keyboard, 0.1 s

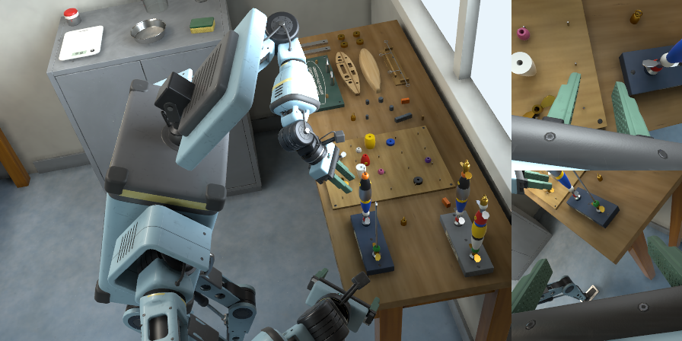R 36 1054 694, 28 60 75, 82 26 -51, 110. L 77 1181 1118, 61 78 -16, -27 1 -96, 37. Base. Camera 2126, -11 70 71, 99 15 0

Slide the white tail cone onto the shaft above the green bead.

L> d5 w20
